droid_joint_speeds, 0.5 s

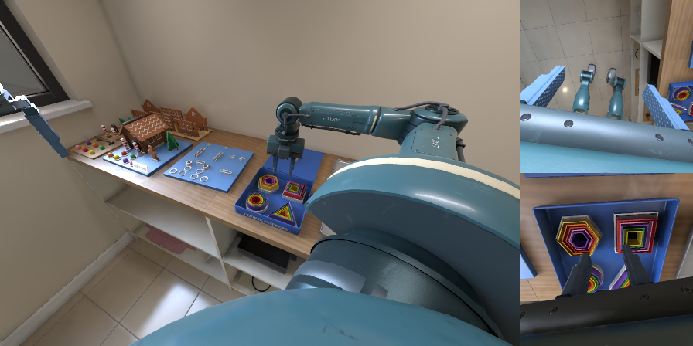R joints 67 90 -69 111 -90 88 -100, 357 -451 101, 0 1 -100, -86 -51 0, 43. L joints 122 12 -104 65 -59 98 -129, 511 57 323, 0 0 -100, 0 -100 0, 110. Torso joints 395. Base. Head -46 40. Camera 88 -61 483, 53 -55 -64, -72 -70 0

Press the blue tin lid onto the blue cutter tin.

[-0.02, -0.23, 0.06, -0.96, -0.07, 0.05, -0.72, 0.61, 0.00, 0.00, 0.00, 0.00, 0.00, 0.00, 0.00, 0.00, 0.000, 0.000, 0.000, 0.000, 0.00, 0.00]
